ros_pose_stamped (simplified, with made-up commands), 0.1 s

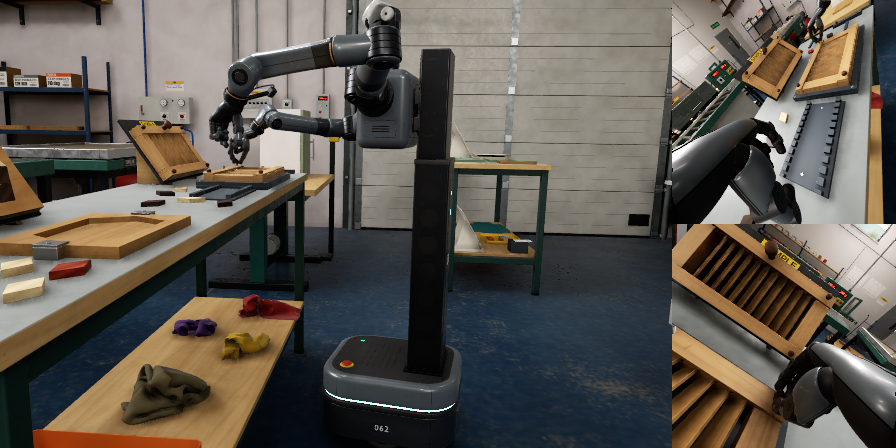R 690 -172 923, 7 10 -99, 98 18 9, 4, tips 16 35 123, 25 59 125, 6 52 124, -14 42 56. L 400 478 995, 0 0 -100, -87 50 0, 26, tips 17 -17 108, 27 -75 109, 6 -43 74, -13 -41 66. Base. Camera -316 1898 1051, 27 -95 -17, -96 -28 2
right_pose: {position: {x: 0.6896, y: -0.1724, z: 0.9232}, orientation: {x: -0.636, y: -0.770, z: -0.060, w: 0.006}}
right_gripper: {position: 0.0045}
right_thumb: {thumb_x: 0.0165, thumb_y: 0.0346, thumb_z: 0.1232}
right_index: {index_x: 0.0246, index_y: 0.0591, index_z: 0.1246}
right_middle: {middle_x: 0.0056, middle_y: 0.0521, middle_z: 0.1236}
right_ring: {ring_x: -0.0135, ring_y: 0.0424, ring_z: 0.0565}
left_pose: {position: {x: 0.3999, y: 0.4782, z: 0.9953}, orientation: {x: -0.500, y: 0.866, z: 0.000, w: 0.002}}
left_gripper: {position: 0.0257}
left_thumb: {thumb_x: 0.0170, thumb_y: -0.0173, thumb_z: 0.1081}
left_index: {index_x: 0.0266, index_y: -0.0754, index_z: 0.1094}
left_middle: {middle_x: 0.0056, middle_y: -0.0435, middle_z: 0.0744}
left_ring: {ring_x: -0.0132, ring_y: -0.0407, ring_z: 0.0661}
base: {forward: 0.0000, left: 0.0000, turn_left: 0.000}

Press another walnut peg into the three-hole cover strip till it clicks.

right_pose: {position: {x: 0.6897, y: -0.1730, z: 0.9210}, orientation: {x: -0.636, y: -0.770, z: -0.060, w: 0.006}}
right_gripper: {position: 0.0000}
right_thumb: {thumb_x: 0.0183, thumb_y: 0.0446, thumb_z: 0.1204}
right_index: {index_x: 0.0236, index_y: 0.0497, index_z: 0.1213}
right_middle: {middle_x: 0.0056, middle_y: 0.0513, middle_z: 0.1228}
right_ring: {ring_x: -0.0134, ring_y: 0.0422, ring_z: 0.0567}
left_pose: {position: {x: 0.4003, y: 0.4780, z: 0.9955}, orientation: {x: -0.500, y: 0.866, z: 0.000, w: 0.001}}
left_gripper: {position: 0.0256}
left_thumb: {thumb_x: 0.0174, thumb_y: -0.0166, thumb_z: 0.1081}
left_index: {index_x: 0.0269, index_y: -0.0754, index_z: 0.1093}
left_middle: {middle_x: 0.0056, middle_y: -0.0434, middle_z: 0.0744}
left_ring: {ring_x: -0.0133, ring_y: -0.0408, ring_z: 0.0657}
